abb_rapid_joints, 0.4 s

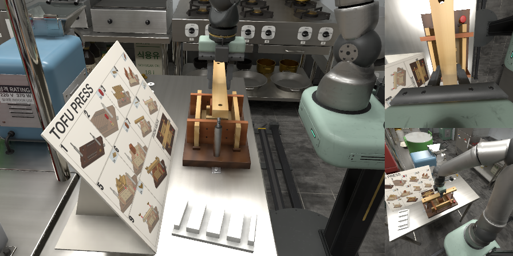R joints 42 18 65 125 -21 49 -55, 410 97 162, 0 0 -100, -100 0 0, 35. Torso joints 535. Camera 443 861 522, 4 -83 -55, -100 -5 1
MoveAbsJ [42.4,17.7,64.7,124.8,-21.4,49.4,-54.5], vmax, fine, tool0;
g_MoveTo 35.2;
Set_torso [534.8];

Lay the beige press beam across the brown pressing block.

MoveAbsJ [41.1,18.6,63.5,125.4,-22.7,48.3,-53.4], vmax, fine, tool0;
g_MoveTo 25.2;
